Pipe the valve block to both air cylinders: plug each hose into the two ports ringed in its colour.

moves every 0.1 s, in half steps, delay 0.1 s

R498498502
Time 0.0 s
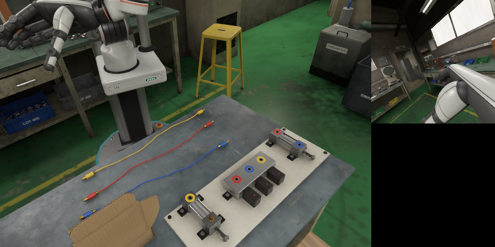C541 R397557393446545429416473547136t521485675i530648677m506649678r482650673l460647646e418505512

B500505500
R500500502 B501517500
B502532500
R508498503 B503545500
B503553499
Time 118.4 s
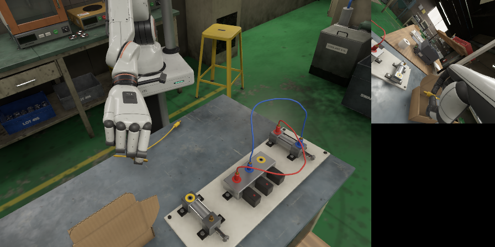C541 R458622357482589458541468414000t525552655i526578657m510564589r485561579l468559572e446507490

R557506486474464541500
R557506486473468544500
R557508486473470546500
R557508484472472548500
R559512483472476550500
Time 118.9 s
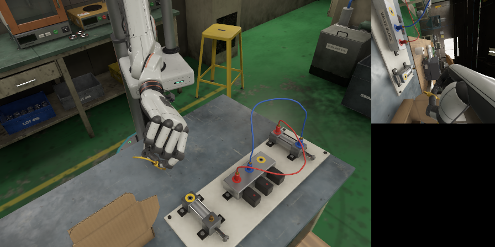C541 R473622351466563430577476441000t525552655i526578657m510564589r485561579l468559572e451509483

R562518479474478551500
R562528479476480549500
R552546479485488532500
R539560486494496511500
R521554493498498502500
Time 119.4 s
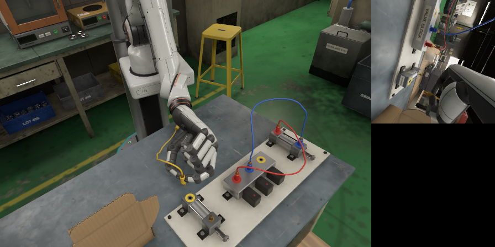C541 R488629344459533415590500456000t525552655i526578657m510564589r485561579l468559572e461518470

R506538499
R498520502
hold
R498500502
hold
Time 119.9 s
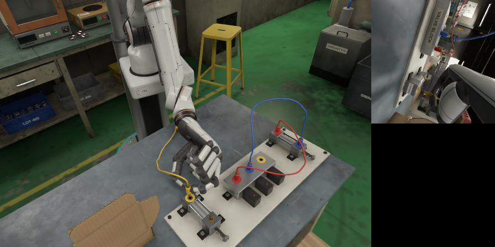C541 R490637343459532415590500457000t525552655i526578657m510564589r485561579l468559572e465523462

hold
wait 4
R498496502
hold
R498498502
hold
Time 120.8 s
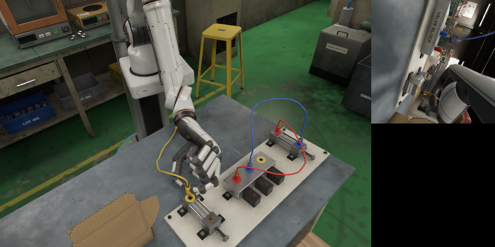C541 R490637343459533415590500457000t525552655i526578657m510564589r485561579l468559572e465523463

Rt503528483
hold
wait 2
R499504504
R501508508500500502500
R502512510497500504500
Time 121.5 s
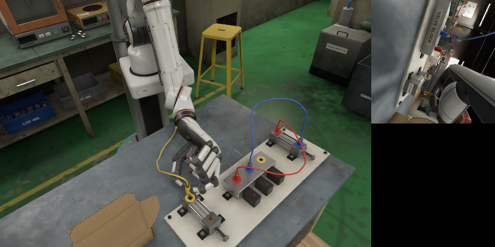C541 R490637344459533415590500457000t525552655i526578657m510564589r485561579l468559572e465523462

R502514510497500504500
R499516506
R499512504
R500508502
R500504502
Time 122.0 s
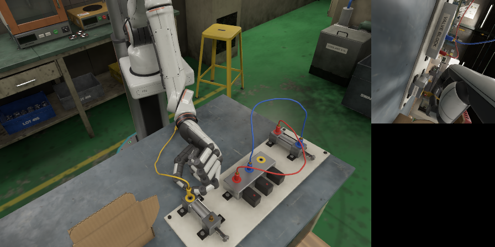C541 R490641345458531414590501457000t525552655i526578657m510564589r485561579l468559572e467526460

R498502498
R499502496
R499500496
R498498498
R498500502
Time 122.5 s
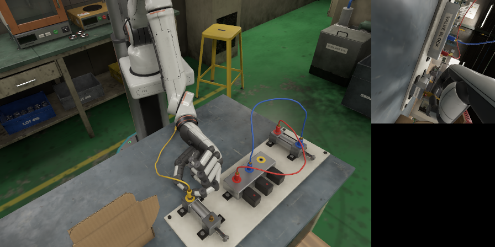C541 R490642344458531414590502457000t525552655i526578657m510564589r485561579l468559572e467527459

R499504504
hold
hold
hold
R497508504498500498500
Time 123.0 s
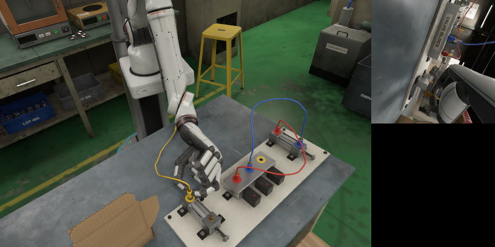C541 R491643345459531414590501457000t524552655i526578657m510564589r485561579l468559572e468527459

R497514506499500494500
R497518506497500491500
R495522505497500491500
R495522503497500493500
R495524505497500493500
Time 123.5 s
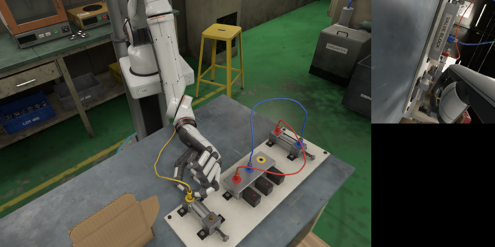C541 R490644345461531413590495457000t522552654i526579657m510564589r485561579l468559572e468529457

R495528505497500491500
R495530505499502492500t508526485i506473481
R493526503501502496500
hold
hold
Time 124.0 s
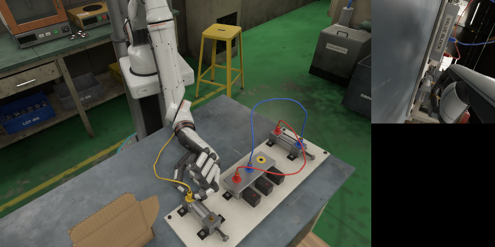C541 R490647345462530413590489457000t519553654i526579658m510564589r485561579l468559572e468532454

hold
hold
R498512502504500503500t508525486i505474482
R498508502505500507500t508521489i505478485m500501499r500501499
R498506502505500509500t507517491i504481488
R500502500505500509500t506515492i503483489
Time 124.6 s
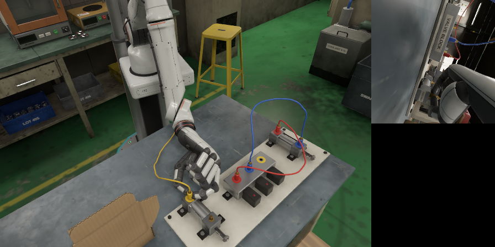C541 R490647345462531413590491457000t520553654i526579658m509564589r485561579l468559572e468531455

R498498502503500507500t506514493i503485491
R498496502503500507500t504513494i501486492
Ri499487492
Rt504512494
Ri502488493
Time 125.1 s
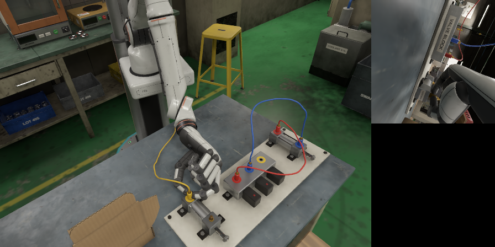C541 R490647345460531414590498457000t521552654i526579657m509565588r486561579l468559572e468530456

hold
R498498502t503509496i502491495
R498500502t501503499i501497499
R498502502t500499500i501500500
R500502502i500501500
R499502504t500498500i500502500
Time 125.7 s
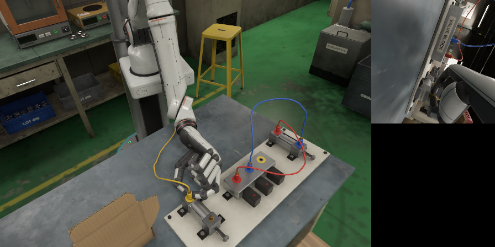C541 R491647345460531414590498457000t522551655i527579658m509565588r486561579l468559572e468530456

R499500506t501497500i500503500
R502498510t501494500i499507500m500499503r500499502l500499502
R509492522t501492500i498509499m500498509
R515486533t501496500m500497510r500497508l501497507
R521468546t501499500m499498510r500498505l501499504
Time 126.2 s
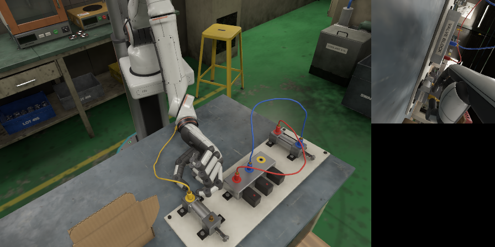C541 R492646349460531414590498457011t523543655i525588657m510563595r486560581l468558574e469529457

R524450554501498496500t501500500m499500507r500498509l502498507
R530422545499486478500t501500500m500500503r500499507l501499506
R531402535498476461500m500501503r500499506l501499505
R520410541505472454500
R510432556515468454500l501500501
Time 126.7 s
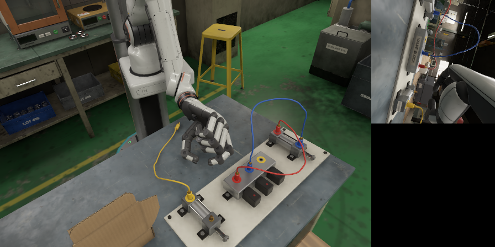C541 R501628361478537410593480469012t524543655i525591657m509562604r486557593l470555584e464517471

R496460564525468457500m500500501
R488482569532470460500l500500501
R481500570537474467500
R477508571543476472500
R473510571546476477500
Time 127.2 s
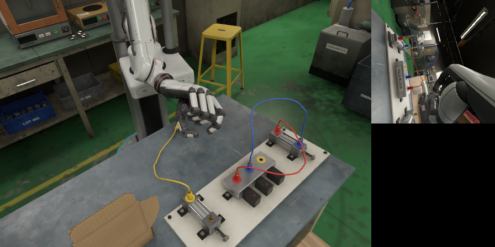C541 R502622380518561423586453483012t524543655i525591657m509562605r486557593l469555585e450509486

R469514574551478483500
R462516575554480490500
R456518576555484496500
R452520578558486505500
R448524579559488513500
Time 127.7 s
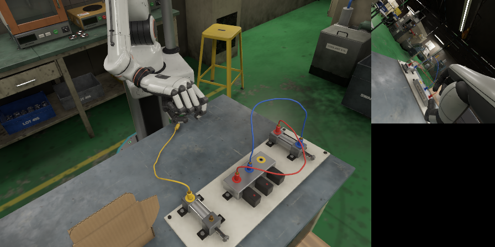C541 R494627402537585463584452475012t524543655i525591657m509562605r486557593l469555585e444506493

R444532574558490521500
R445542569557492525500
R451556557557492527500
R459566544552492528500
R471572530541494524500
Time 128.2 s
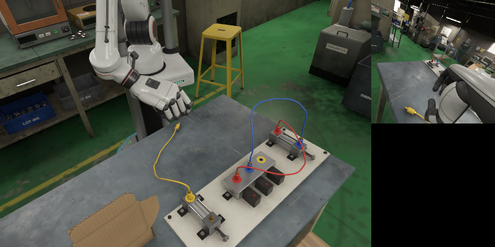C541 R480640424521597514593484466012t524543655i525591657m509562605r486557593l469555585e442507492

R483568518528496518500
R492554511513496510500
R497536506
R500518502
R500506502
